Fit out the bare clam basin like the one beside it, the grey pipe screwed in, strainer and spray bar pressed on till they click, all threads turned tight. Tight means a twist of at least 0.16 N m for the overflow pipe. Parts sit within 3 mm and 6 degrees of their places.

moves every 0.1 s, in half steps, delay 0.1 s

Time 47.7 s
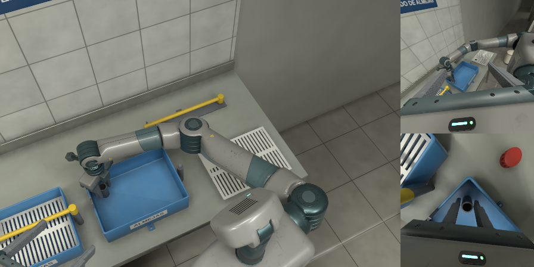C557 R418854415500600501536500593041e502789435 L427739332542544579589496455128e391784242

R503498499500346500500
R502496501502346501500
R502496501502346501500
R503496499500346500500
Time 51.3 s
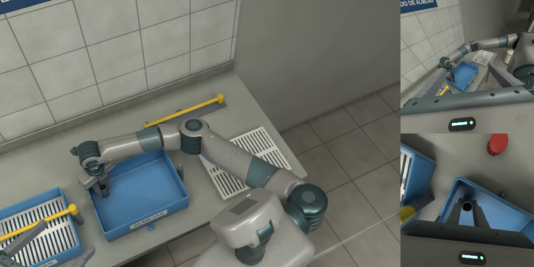C557 R418855415500600500572500570030e502791435 L427739332542544579589496455128e391784242

hold
hold
R502498501500502500511
hold
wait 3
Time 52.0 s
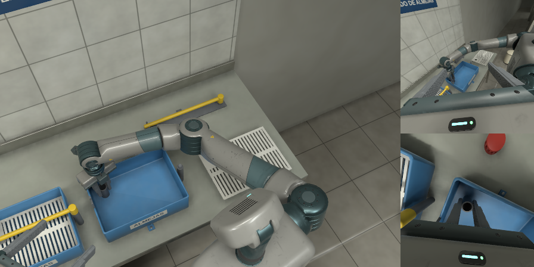C557 R418855415500600500574500568030e502791435 L427739332542544579589496455128e391784242

hold
hold
hold
hold
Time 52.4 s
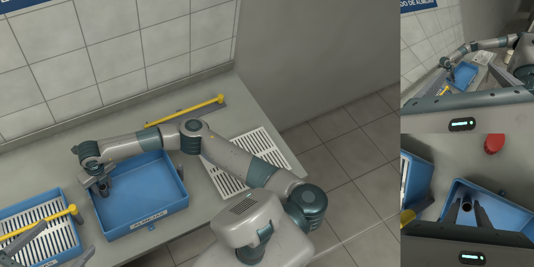C557 R418855416500600500574500567041e502791435 L427739332542544579589496455128e391784242

hold
hold
hold
R506496500
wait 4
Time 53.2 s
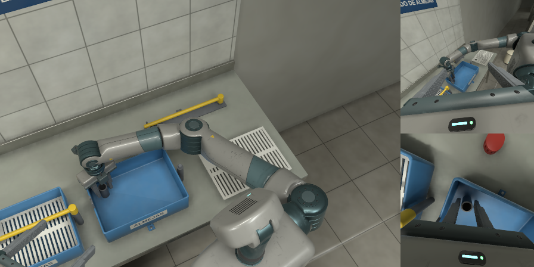C557 R419854416500600500574500567041e502791435 L427739332542544579589496455128e391784242

R503486499
R503470499
R503448499
R506430500499498502500
R520416504501490503500
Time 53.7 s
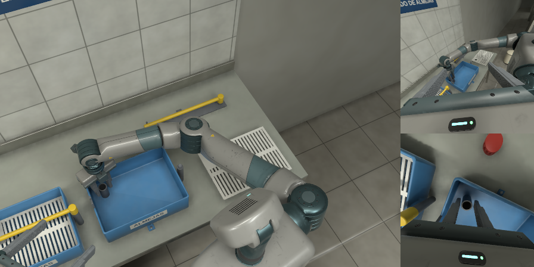C557 R419851416500600500574500567041e502789436 L427739332542544579589496455128e391784242

R539410510502480507500
R570416518501472509500e558476561
R601430526501466511500e586488580
R624450533501464511500
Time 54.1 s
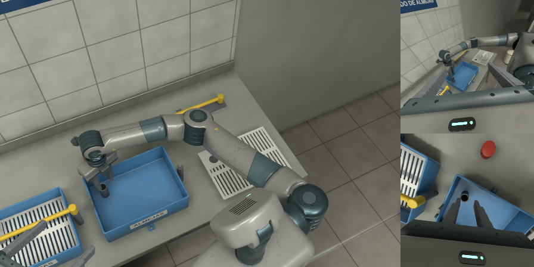C557 R423839417497600501569501573041e506783441 L427739332542544579589496455128e391784242

R638468536501462509500
R644482536501464509500
R646490534501464509503
R646494536501466509500
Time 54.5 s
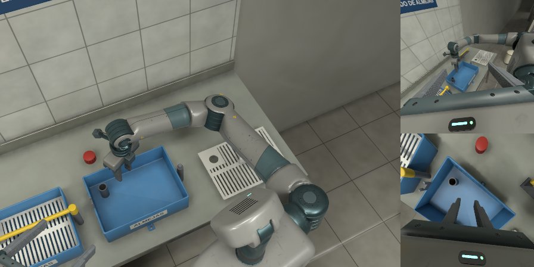C557 R441832422490600501553504585041e524784455 L427739332542544579589496455128e391784242

R646496536501468509500
R646498536502468507500
R648500535502468507500
R648500535502468507500
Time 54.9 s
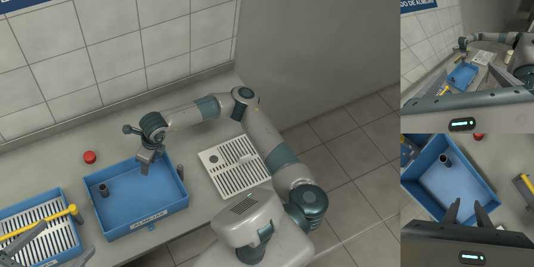C557 R463831428485599500538506593044e546786466 L427739332542544579589496455128e391785242

R648500535501468509500
R646500534501468509500
R646500534499468508503
R646498534500468506500
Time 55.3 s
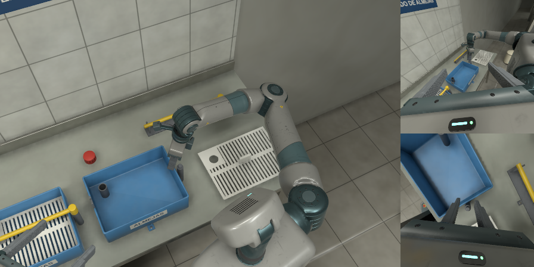C557 R485831434480598499521506598044e571788471 L427739332542544579589496455128e391785242

R646498536502468507500
R646498534501468509500
R646498536501468509500
R646498534501468509500
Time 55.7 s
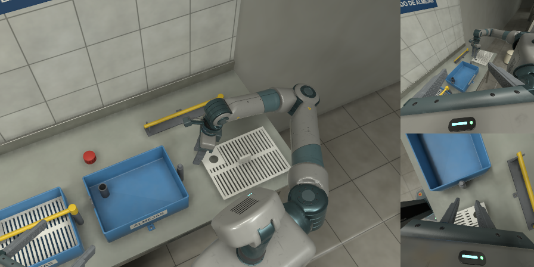C557 R506831440476597496504506600047e599789470 L427739332542544579589496455128e391785242

R646500534501468509500
R645502534503466509500
R645506534503466509503
R643514531503464509500
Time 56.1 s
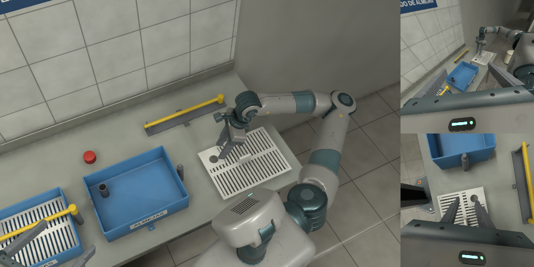C557 R528831445472596492487505599047e629787460 L427739332542544579589496455128e391785242

R637524531503462511500
R614544524503462511500
R586560515503464509500
R549564505502472507500
